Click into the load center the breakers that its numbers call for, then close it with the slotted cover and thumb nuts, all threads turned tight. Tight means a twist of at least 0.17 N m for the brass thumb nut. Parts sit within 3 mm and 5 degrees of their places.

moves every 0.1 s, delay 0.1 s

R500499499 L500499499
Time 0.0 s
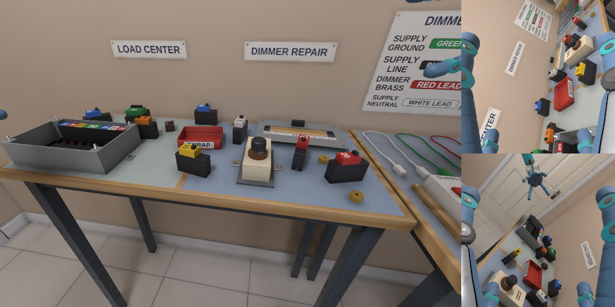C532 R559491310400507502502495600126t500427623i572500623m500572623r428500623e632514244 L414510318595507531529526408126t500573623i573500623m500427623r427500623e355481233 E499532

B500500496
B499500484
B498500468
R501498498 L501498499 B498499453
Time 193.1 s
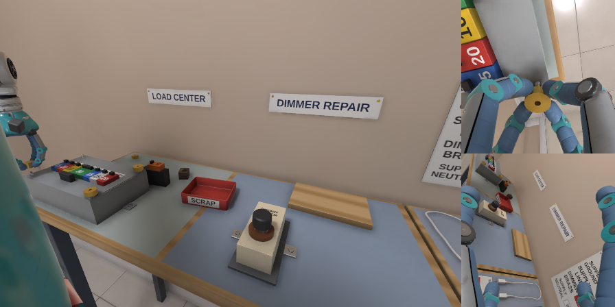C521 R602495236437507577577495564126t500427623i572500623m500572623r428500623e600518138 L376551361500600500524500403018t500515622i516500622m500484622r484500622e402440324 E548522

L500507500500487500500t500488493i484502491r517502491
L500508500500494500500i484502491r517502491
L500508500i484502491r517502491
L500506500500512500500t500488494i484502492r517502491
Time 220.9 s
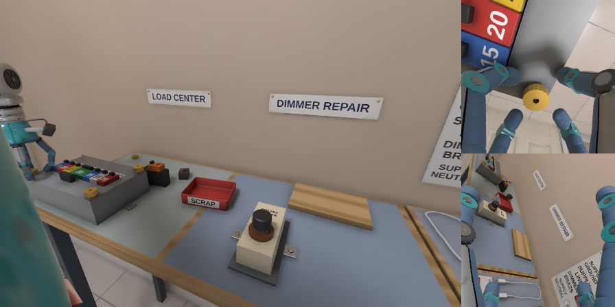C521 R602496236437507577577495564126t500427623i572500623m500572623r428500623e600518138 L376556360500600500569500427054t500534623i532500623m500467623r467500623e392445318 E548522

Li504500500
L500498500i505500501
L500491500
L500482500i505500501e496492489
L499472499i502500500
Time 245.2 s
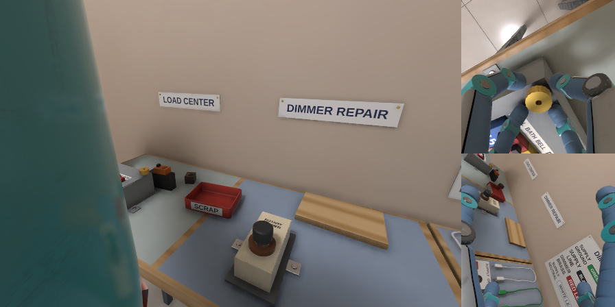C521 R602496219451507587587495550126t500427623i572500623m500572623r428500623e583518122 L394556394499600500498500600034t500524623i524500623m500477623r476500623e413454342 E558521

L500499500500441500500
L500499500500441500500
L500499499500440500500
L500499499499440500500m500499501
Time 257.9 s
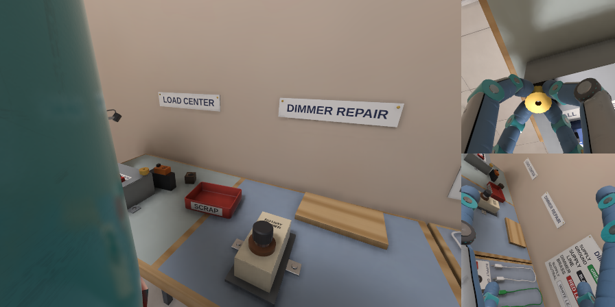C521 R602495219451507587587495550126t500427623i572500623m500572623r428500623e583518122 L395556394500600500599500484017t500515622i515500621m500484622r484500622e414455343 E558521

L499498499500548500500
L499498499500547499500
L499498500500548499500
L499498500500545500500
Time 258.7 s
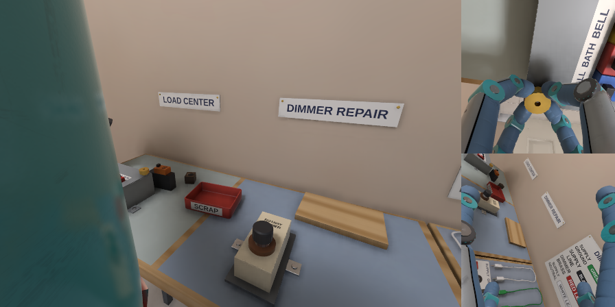C521 R602496219451507587587495550126t500427623i572500623m500572623r428500623e583518122 L395556394500600499545499410017t500514621i515500621m500484622r485500622e413455343 E558521

Lt500482489i474501483m499528481r528501481
Lt500494497i490500495m500511495r511500495
Lt500501500i501500500m500499500r499500500
Lt500502500i501500500m500498500r498500500
Lt500502500i502500500m500497500r497500500
Lt500503499i503500499m500496500r496500500
Lt500513500i513500500m500487501r487500501
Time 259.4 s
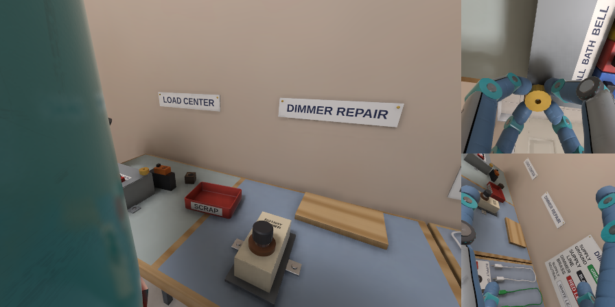C521 R602496219451507587587495550126t500427623i572500623m500572623r428500623e583518122 L394556394500600500544500410023t500518622i518500622m500482622r482500622e413455343 E558521

Lt500519501i520500500m500483501r483500501
Lt500515501i516500501r485500501
Lm500491500r491500500
hold
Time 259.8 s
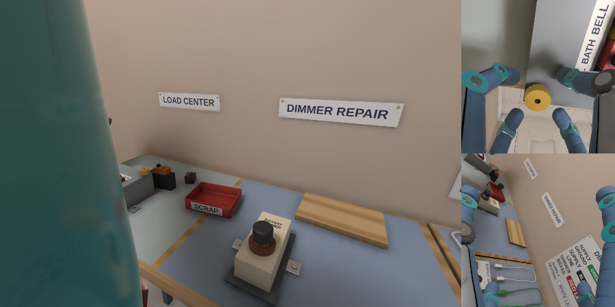C521 R602496219451507587587495550126t500427623i572500623m500572623r428500623e583518122 L394556394500600500544500410056t500535623i535500623m500466623r466500623e413455343 E558521

hold
L500498500r499500500
L500492500501500500500
L500484499502498501500
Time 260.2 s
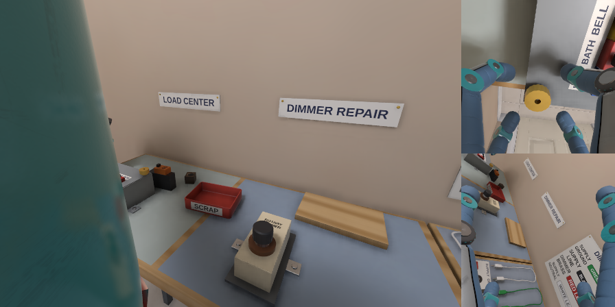C521 R602495219451507587587495550126t500427623i572500623m500572623r428500623e583518122 L394555394500600500544500410060t500536623i537500623m500463623r464500623e414454342 E558521

L501477497505492502500
L503473495509486503500e508467489
L503476493512481504500
L504480492514478504500
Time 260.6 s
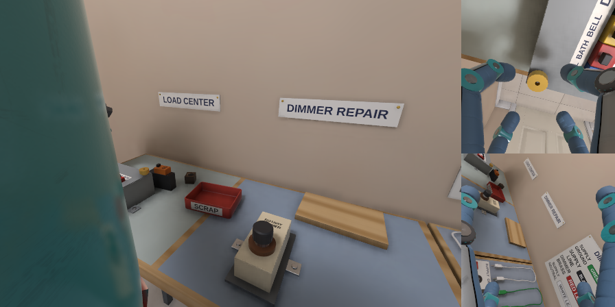C521 R602496219451507587587495550126t500427623i572500623m500572623r428500623e583518122 L395545392495599512560513421060t500536623i537500623m500463623r464500623e417441338 E558521

L503484491516477503500
L504486492517477502500
L503487492517477500500
L503487493517478499500
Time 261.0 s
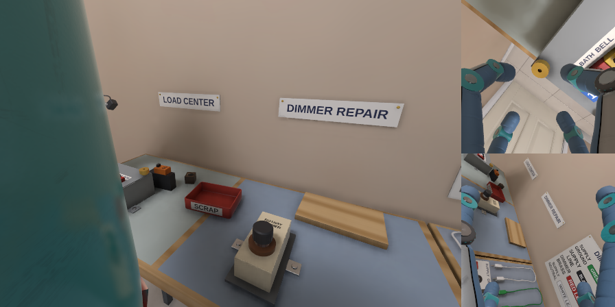C521 R602496219451507587587495550126t500427623i572500623m500572623r428500623e583518122 L397538389484593533582531452060t500536623i537500623m500463623r464500623e423430333 E558521

L503487493518479498500
L504488493519480498500
L503489494518482497500
L503490495515485496500
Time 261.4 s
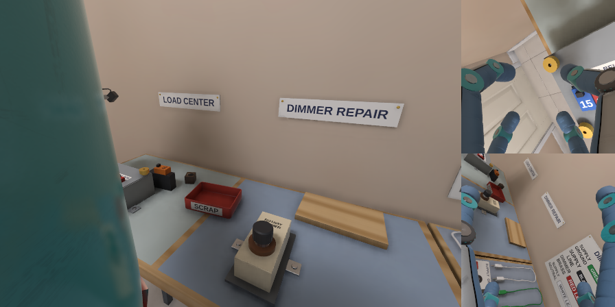C521 R602496219451507587587495550126t500427623i572500623m500572623r428500623e583518122 L398533387474582551593536489060t500536623i537500623m500463623r464500623e425425329 E558521

L502492496511490497500
L501494497508494498500
L500497499504497499500
hold
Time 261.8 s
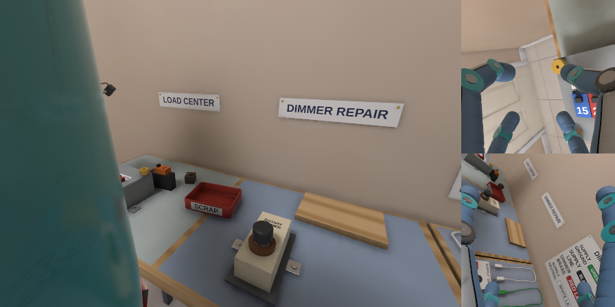C521 R602496219451507587587495550126t500427623i572500623m500572623r428500623e583518122 L399531386471576558594533504060t500536623i537500623m500463623r464500623e423423327 E558521

L499499500
hold
hold
hold
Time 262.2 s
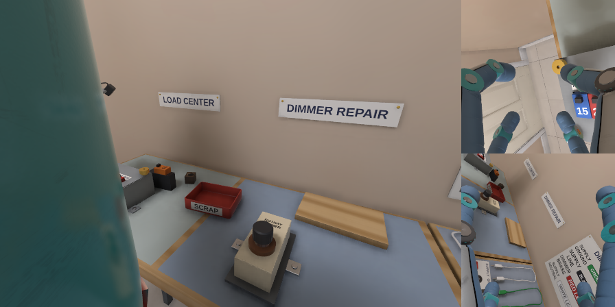C521 R602496219451507587587495550126t500427623i572500623m500572623r428500623e583518122 L398531386471577558594533503060t500536623i537500623m500463623r464500623e424423327 E558521

hold
hold
hold
hold
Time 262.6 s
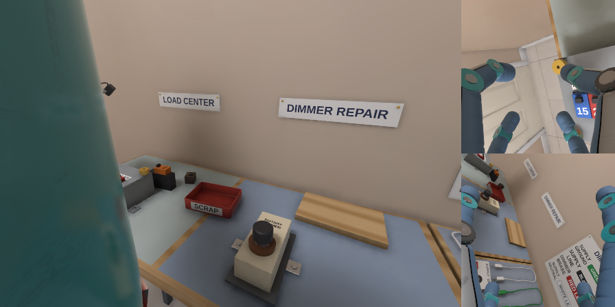C521 R602496219451507587587495550126t500427623i572500623m500572623r428500623e583518122 L398531386471577558594533503060t500536623i537500623m500463623r464500623e424423327 E558521

done
